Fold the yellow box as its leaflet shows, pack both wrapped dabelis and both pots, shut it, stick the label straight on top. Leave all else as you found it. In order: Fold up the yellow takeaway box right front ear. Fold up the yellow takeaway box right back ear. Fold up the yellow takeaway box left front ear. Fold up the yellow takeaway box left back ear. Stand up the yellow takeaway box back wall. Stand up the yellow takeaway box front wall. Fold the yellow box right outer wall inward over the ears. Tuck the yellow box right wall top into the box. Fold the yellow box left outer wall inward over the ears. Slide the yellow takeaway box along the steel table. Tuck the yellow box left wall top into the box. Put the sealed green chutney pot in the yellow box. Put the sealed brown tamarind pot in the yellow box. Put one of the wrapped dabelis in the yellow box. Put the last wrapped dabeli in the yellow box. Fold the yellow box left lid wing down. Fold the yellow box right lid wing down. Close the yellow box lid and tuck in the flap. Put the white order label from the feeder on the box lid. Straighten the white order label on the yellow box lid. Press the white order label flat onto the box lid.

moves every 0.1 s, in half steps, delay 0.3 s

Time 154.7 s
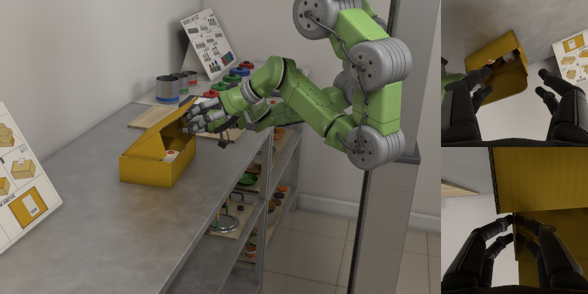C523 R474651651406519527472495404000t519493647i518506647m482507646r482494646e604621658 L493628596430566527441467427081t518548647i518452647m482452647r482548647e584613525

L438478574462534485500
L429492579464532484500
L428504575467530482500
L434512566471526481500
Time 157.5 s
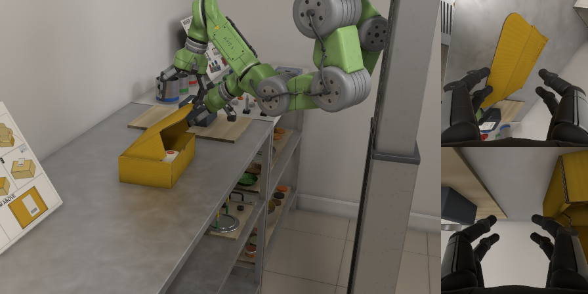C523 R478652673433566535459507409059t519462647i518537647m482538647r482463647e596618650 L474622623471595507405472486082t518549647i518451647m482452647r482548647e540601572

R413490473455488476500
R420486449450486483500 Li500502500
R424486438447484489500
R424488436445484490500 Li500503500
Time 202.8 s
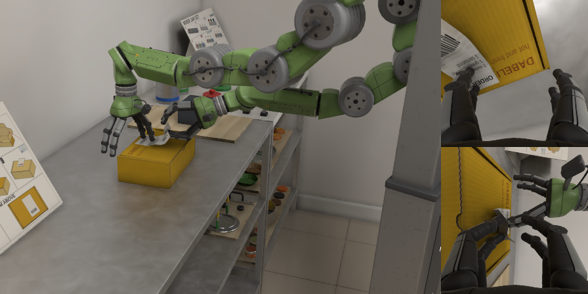C523 R465646631408537491462407504029t518475647i518519646m482520647r482473648e598615617 L437657620501600501436501423126t519574647i518424646m482426647r482574647e500585575

Li500505502
Li500506502
Rt500488500r500490500
Rt500474500r500482501 Li500507503
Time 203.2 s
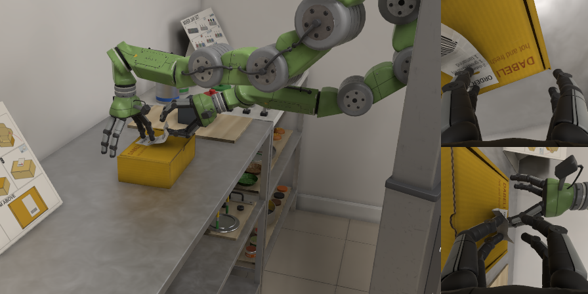C523 R464644631408537491462407504029t518475646i518519646m482520647r482471648e597615617 L437657620502600501436502423126t519574647i518423645m482426647r482574647e499585575

Rt500470500r500482500 Li500507503
Rt500469497r500482499 Li500507503
Rt500487498r500483498
Rt500505500r500494499
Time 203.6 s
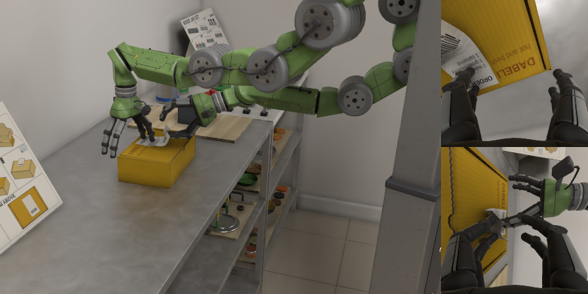C523 R464643631407537491463407504045t518458647i518519646m482520647r482457649e597615617 L438657620501600501436502423126t519574647i518426646m482425646r482574647e499585575

Rt500513502r500504499
Rt500510501r500507499 Li500504502
Rr500506499
Rt500502500
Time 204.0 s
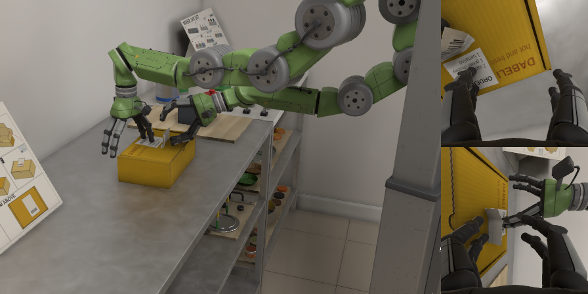C523 R464643631407537491463407504060t518443646i518519646m482520647r482443647e597615617 L438657620501600501436501423126t519574647i518427647m482425646r482574647e499585574

Lm500501500
Li500504501
hold
Lm500502501
R506498499 Li500503501
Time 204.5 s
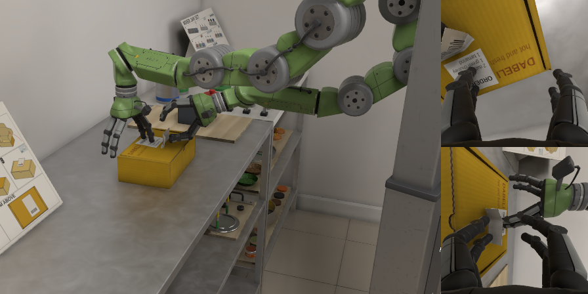C523 R464643631407537491463407504053t518451647i518519646m482520647r482451646e597615617 L438657620501600501436501423126t519574647i518427647m482425646r482574647e499585574

R511498498
R513496498
R514496498
R516498499
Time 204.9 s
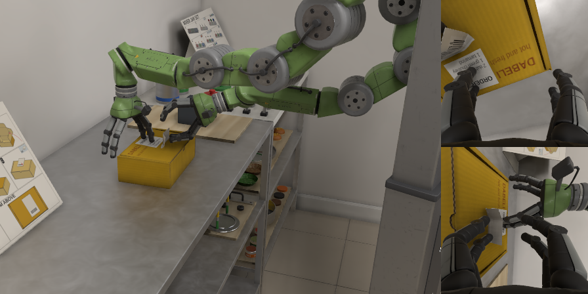C523 R465643631407537491463407504053t518451647i518519646m482520647r482451646e597615617 L438657620501600501436501423126t519574647i518427647m482425646r482574647e499585574

R514498498
R511498498 Li500502501
hold
Lm500503501
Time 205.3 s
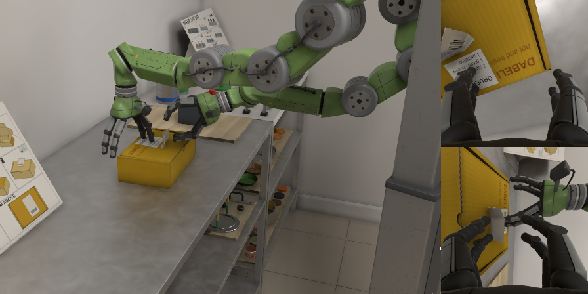C523 R468643630407537491463407504053t518451647i518519646m482520647r482451646e600615616 L438657620501600501436501423126t519574647i518427647m482425646r482574647e499586574

hold
R502498498500500498500t500508500i500520500m500520500r500508500 Lm500503502
R511496496502506486500t500502500i500528500m500528500r500502500
R519492493504514474500t500494500i500529500m500529500r500495500
R524490492504518468500t500487500i500523500m500523499r500487500
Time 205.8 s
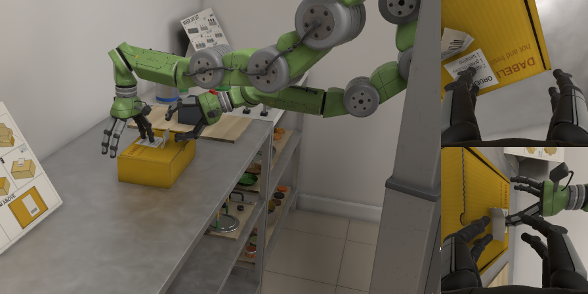C523 R468643630408537491463407504053t518451647i518520646m482520647r482451646e601615616 L438657620501600501436501423126t519574647i518426647m482425646r482574647e499586574

R524490492504518468500
R519492493504518466500 L505506497m500503501
R515496495502518466500m500503500
R507498497500516465500t500499500 Li500502501
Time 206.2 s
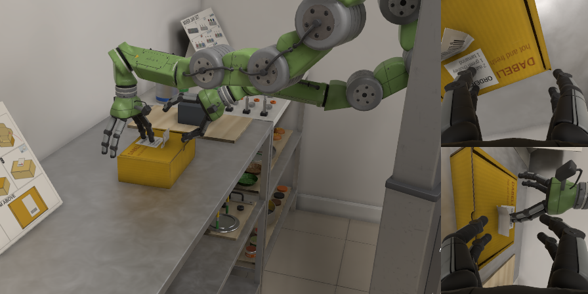C523 R472642629415553500447415506092t518445647i518553647m482553647r482446647e602610615 L438657620501600501436501423126t519574647i518426647m482426647r482574647e499586574

R503504496498512463500
R496506497494510462500 Li500501500
R494512499492510464500 Lm500504501
R490516500492510464500
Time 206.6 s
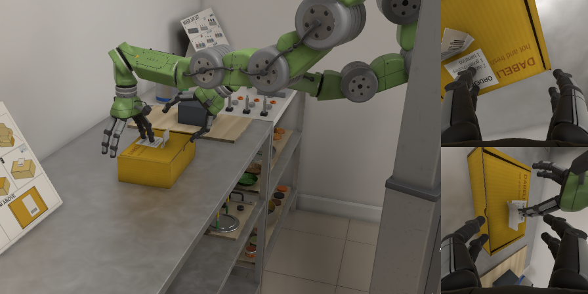C523 R475642629431571510430430512099t518442647i518557647m482558647r482442646e597604614 L438657620501600501436501423126t519574647i518426647m482426647r482574647e500586574

R490522498492508464500
R490528498493508468500
R494536497495508473500
R498540498495506481500
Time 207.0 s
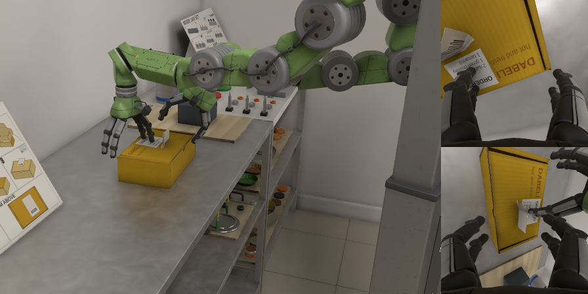C523 R474646628452587511415451520099t518442647i518557647m482558647r482442646e583596615 L438657620501600501436501423126t519574647i518426646m482426646r482574647e500586574

R503540496496504487500
R511526496
R519508495 Lm500505502
R525502494
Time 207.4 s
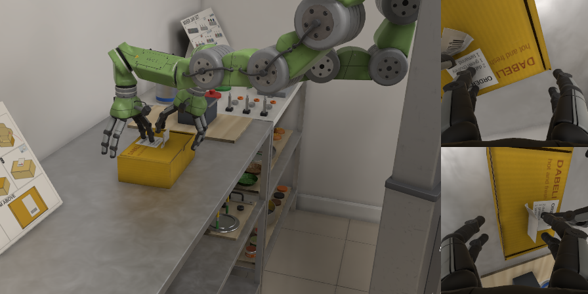C523 R473654628469595509409468526099t518442647i518557647m482558647r482442646e570591615 L437657620501600501436501423126t519574647i518426646m482425646r482574647e500586574

R528506493500502500500 Li500502501
R530512493
R525516494
R521524496 Lm500505502
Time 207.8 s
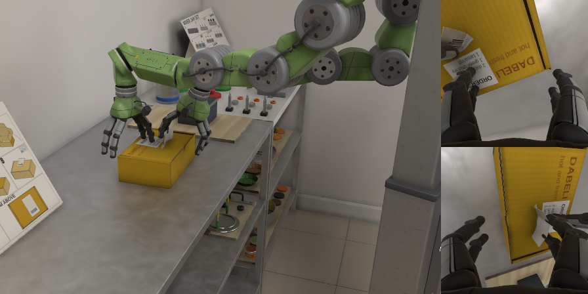C523 R476656627470595509409469527102t518442647i518560647m482559647r482442646e572592615 L438657620501600501436501423126t519574647i518426646m482425646r482574647e500586574

R513520498
R508518499
R504516501
hold
